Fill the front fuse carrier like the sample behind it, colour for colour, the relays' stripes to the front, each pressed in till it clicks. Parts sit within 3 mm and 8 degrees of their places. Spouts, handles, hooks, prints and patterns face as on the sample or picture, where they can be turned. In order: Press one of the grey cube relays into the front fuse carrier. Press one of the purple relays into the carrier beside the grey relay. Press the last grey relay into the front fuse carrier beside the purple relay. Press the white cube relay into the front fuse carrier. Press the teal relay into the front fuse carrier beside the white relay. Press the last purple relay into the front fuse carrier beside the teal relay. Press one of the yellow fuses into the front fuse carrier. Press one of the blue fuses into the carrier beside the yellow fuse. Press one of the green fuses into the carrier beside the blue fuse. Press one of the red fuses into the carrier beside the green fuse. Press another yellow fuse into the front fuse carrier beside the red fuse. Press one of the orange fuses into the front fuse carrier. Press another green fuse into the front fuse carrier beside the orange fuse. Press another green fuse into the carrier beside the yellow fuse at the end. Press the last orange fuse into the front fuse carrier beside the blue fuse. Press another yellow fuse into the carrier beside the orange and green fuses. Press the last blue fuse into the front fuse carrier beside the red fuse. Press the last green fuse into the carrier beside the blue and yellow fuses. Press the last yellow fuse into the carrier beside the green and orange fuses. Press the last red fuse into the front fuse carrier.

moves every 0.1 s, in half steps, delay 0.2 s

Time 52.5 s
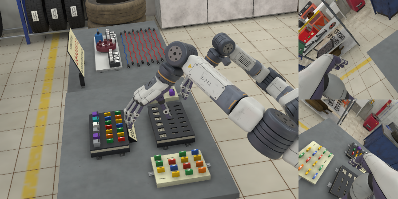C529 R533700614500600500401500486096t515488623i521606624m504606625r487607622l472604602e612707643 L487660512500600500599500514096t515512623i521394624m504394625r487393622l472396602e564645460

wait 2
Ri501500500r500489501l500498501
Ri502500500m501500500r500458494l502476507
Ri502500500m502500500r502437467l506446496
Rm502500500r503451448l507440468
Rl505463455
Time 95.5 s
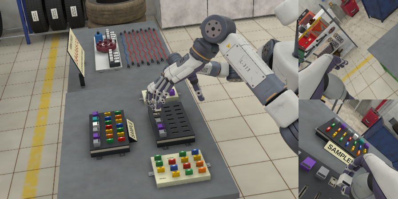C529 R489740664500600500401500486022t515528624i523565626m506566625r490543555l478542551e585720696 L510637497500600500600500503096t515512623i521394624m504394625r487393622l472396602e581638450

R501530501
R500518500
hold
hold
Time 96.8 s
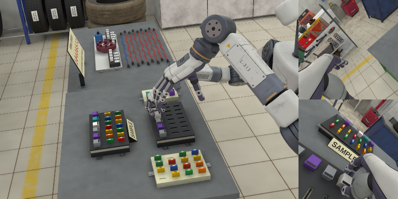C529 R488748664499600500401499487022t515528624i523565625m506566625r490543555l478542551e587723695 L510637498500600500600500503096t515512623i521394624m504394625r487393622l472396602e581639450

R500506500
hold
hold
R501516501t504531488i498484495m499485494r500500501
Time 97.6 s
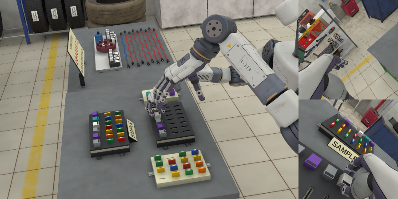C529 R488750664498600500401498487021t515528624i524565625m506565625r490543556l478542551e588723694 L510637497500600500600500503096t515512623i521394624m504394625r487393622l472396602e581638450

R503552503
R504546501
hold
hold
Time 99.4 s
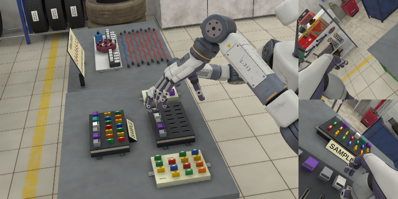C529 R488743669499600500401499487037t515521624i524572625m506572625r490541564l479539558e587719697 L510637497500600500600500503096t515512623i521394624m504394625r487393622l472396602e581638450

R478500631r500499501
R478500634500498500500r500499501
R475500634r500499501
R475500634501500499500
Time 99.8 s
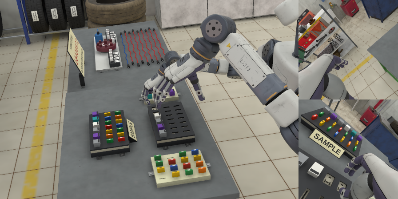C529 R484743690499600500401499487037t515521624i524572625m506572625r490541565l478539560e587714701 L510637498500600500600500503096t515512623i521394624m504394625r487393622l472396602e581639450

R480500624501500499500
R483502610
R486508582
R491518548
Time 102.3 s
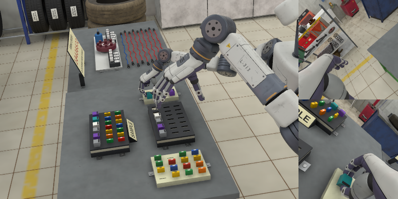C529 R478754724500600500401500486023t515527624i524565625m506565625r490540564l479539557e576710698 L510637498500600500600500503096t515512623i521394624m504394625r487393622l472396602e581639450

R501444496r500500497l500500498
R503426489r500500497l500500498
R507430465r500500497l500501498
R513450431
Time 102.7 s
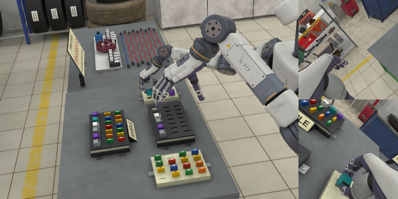C529 R478745723500600500401500486023t516527624i524565625m507564626r491540560l479540555e577707700 L510637498500600500600500503096t515512623i521394624m504394625r487393622l472396602e581639450

R519476397r500501498l500501498
R522490374
R525498363
R526500359r499501499l500501499
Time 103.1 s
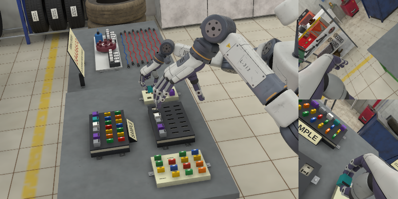C529 R481738705500600500401500486023t516527624i524565625m507564626r491541558l479541552e584710702 L510637498500600500600500503096t515512623i521394624m504394625r487393622l472396602e581639450

R523504370
R520506393
R513518428r500502499l500500499
R507534462
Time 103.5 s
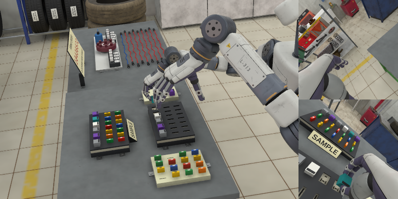C529 R486739678499600500401500486023t516527624i524565625m507564626r490541557l478542551e587715700 L510637497500600500600500503096t515512623i521394624m504394625r487393622l472396602e581639450

R501542487
R500536500
R500524500
R500512500
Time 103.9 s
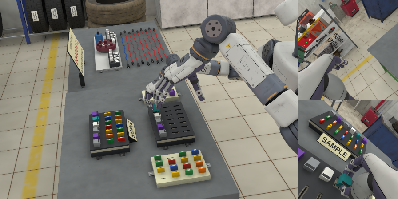C529 R487746676500600500401500486023t516527624i524565625m507564626r490543556l478542551e588718699 L510637498500600500600500503096t515512623i521394624m504394625r487393622l472396602e581639450

hold
hold
hold
R497500500503498500500
R496500499506496497500
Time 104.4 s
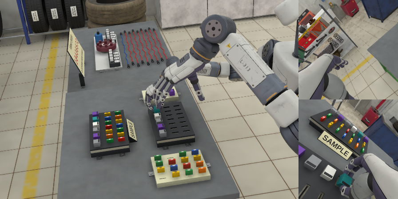C529 R487747675500600500401500486023t516527624i524565625m507564626r490543556l478542551e589718698 L510637498500600500600500503096t515512623i521394624m504394625r487393622l472396602e581639450

hold
R499502499
R500506500
R500508500
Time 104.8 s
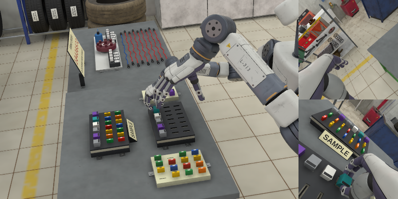C529 R486747675501600502401502484023t516527624i524565625m507564626r490543556l478542551e587718698 L510637497500600500600500503096t515512623i521394624m504394625r487393622l472396602e581639450

R500508500
R500508500
hold
R500506500
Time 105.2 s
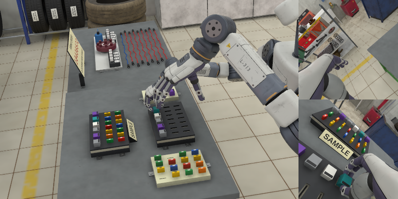C529 R486748675501600502401501484023t516527624i524564625m507564626r490543556l478542551e587719698 L510637498500600500600500503096t515512623i521394624m504394625r487393622l472396602e581639450

hold
hold
R501516501t502530489i498486495m499484493
R501526501t503534486i497484494m499482492
R501534501t503535486i497483494
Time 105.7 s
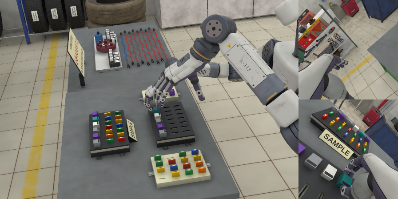C529 R486749675501600502401501484022t516527624i524564625m507564626r490543556l478542551e588719698 L510637497500600500600500503096t515512623i521394624m504394625r487393622l472396602e581639450

R503538500m498481491
R504546501
R503554503
hold
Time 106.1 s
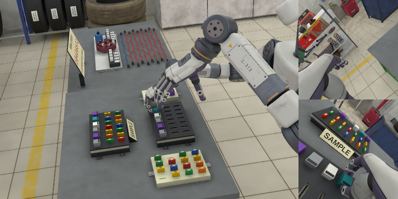C529 R487751675499600503401500484021t515527624i523564625m507564625r490543556l478542551e588720697 L511637497500600500600500503096t515512623i521394624m504394625r487393622l472396602e581639450

R503546503
hold
hold
R503532503t502519495i499492498m499491497
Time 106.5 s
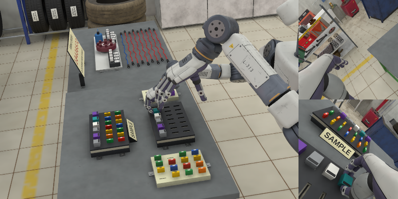C529 R486752675498600503401499484021t515527624i523563624m507563624r490543556l478542551e589720697 L511637497499600500600501503096t515512623i521394624m504394625r487393622l472396602e581639450

R501520501t500501500i500500501m500500501
R500508500t500498500i500502500m500502500
R500494500t500496500i500504500m500503500
R500472500t500495500i500507500m500508500r500499502l500499501
R501454501t500496500i500507500r500497503l501497503
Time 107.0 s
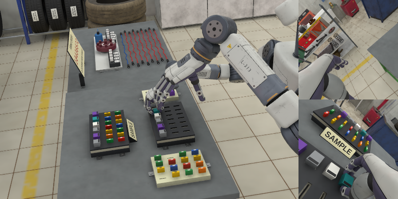C529 R486752675501600502401501484026t514524624i523565625m507565625r490543556l478542551e588720698 L510638498500600500600500503096t515512623i521394624m504394625r487393622l472396602e581639450

R506454511t501498500i500504500r500499505l501498505
R511464528r500499503
R524480564r500500502l500500502
R538492598499502501500r500500502l500501503
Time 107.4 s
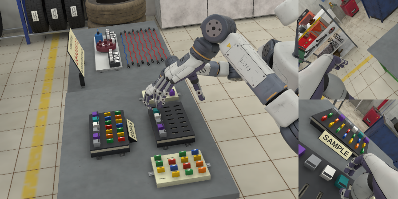C529 R487744677501600503401501484037t515520624i523572625m507573625r490541561l479539555e588716700 L510637497500600500600500503096t515512623i521394624m504394625r487393622l472396602e581638450

R550500622t500501500r500500502e568468537
R555500635497502500500r500500502l500500503
R555500635r500500502
R552500635r500500502
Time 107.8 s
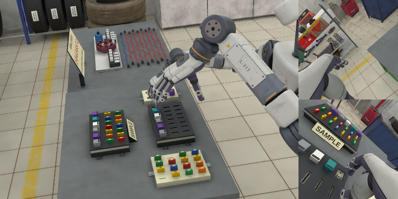C529 R496743699500600501401501485037t515521624i523572625m507573625r490541563l478540558e600710707 L510637498500600500600500503096t515512623i521394624m504394625r487393622l472396602e581638450

R548500622499500501500r500500502l501500501
R542502608499502501500
R529510569r500499501
R517520537
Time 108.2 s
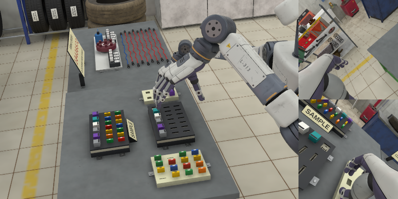C529 R505743721500600500401500485036t515521624i523572625m507573625r490541565l479539560e608705710 L510637498500600500600500503096t515512623i521394624m504394625r487393622l472396602e581638450

R504538513
R500550503
R499550499
R500538500
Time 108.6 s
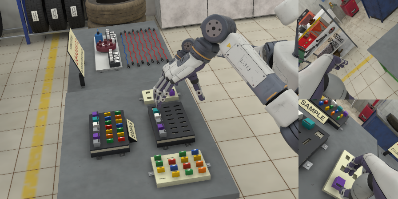C529 R508749728500600500401500486036t515521624i523572625m507573625r490540566l479539560e608708709 L510637497500600500600500503096t515512623i521394624m504394625r487393622l472396602e581638450

R500522500
hold
hold
hold
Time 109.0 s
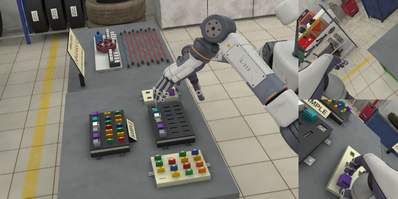C529 R508754728500600500401500486036t515521624i523572625m507573625r490540566l479539560e608710708 L510637498500600500600500503096t515512623i521394624m504394625r487393622l472396602e581638450

Rt500504500i500496500m499495500
hold
Rt500504500i500496500m500495500
Rt500503500i500496500m500495500
Rt500503501m500495500
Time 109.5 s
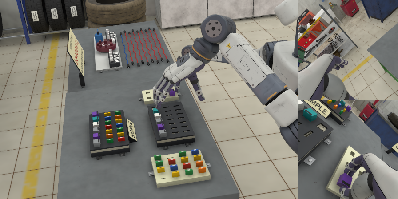C529 R508754728500600500401500486029t515525624i523569625m506569625r490540566l479539560e608710708 L510637498500600500600500503096t515512623i521394624m504394625r487393622l472396602e581638450

Rt500498500i500496500m500499499
Rt500503499i500499500m500498499
Rt501512497i500497499m500494498r500501498l500500498
Rt501520495i499493498m500491497r500500497
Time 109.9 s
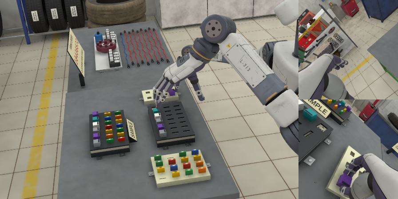C529 R508754728500600500401500486026t515524625i523566625m506566625r490540566l479539560e608710708 L510637497500600500600500503096t515512623i521394624m504394625r487393622l472396602e581638450

Rt501521494i499491497m499490496r500500497l501500497
R500488500i499490497m499488496r500500497
R500468500r500500497l501500498
R497446497t502520494r500500497l500500498
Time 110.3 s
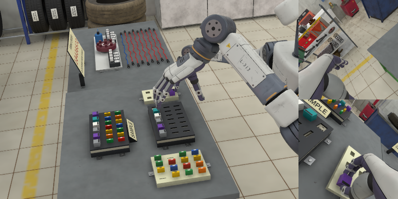C529 R508754728500600500401500486023t515528624i524566625m506565625r490540562l479539557e608710708 L510637498500600500600500503096t515512623i521394624m504394625r487393622l472396602e581638450

R496430490r500500497l500500498
R485432470
R469448443r500501497l500501498
R452474412
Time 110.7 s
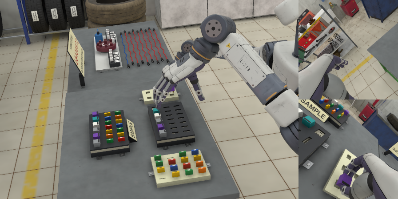C529 R507744727500600500401500486023t516527624i524565625m506565626r491540559l479539554e608705710 L510637498500600500600500503096t515512623i521394624m504394625r487393622l472396602e581638450

R440490391
R434498382r499501499l500501498
R433500378
R440502391
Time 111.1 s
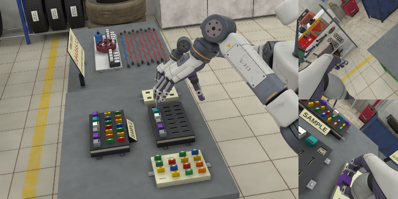C529 R498738710500600500401500486023t516527624i524565625m506565626r491541557l479541553e600706709 L510637498500600500600500503096t515512623i521394624m504394625r487393622l472396602e581638450

R451506408r500502499
R469516440
R483532469
R496540490
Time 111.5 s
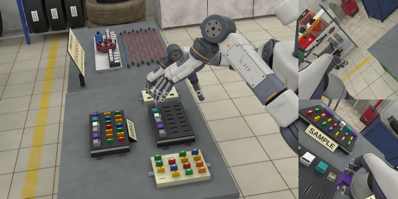C529 R486740688500600500401500486023t516527624i524565625m506565626r490543556l478541551e589711703 L510637497500600500600500503096t515512623i521394624m504394625r487393622l472396602e581638450

R500538500
R501524501
R500512500
hold
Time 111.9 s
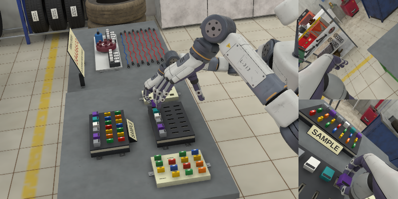C529 R485746687500600500401500486023t516527624i524565625m506565626r490543556l478541551e589714701 L510637498500600500600500503096t515512623i521394624m504394625r487393622l472396602e581638450

R500500500
hold
hold
R500500500503496500500
R499500499504494501500
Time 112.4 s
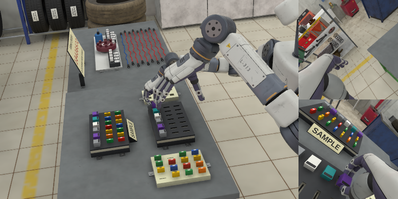C529 R485747687500600500401500486023t516527624i524565625m506565626r490543556l478541551e589714701 L510637498500600500600500503096t515512623i521394624m504394625r487393622l472396602e581638450

R499504499503494500500
R500506500
R500510500
R500510500
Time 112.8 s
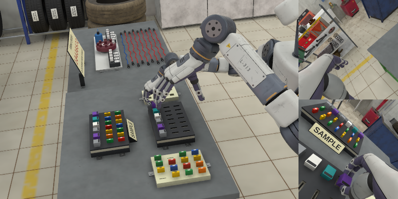C529 R485748687500600502402500483023t516527624i524565625m506565626r490543556l478541551e589714701 L510637498500600500600500503096t515512623i521394624m504394625r487393622l472396602e581638450

R500508500t500521494
hold
hold
hold
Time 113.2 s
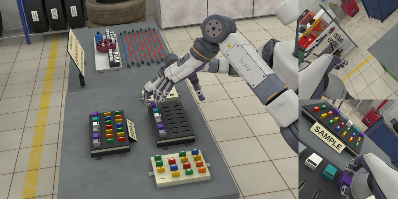C529 R485748687500600502402500483022t515527624i524565625m506565626r490543556l478541551e589714701 L510637497500600500600500503096t515512623i521394624m504394625r487393622l472396602e581638450

R500516500t502530488i498486495m500485493
R501526501t503534486i498484495m499482492
R501536501t504535485i498483495m499481492
R501540501
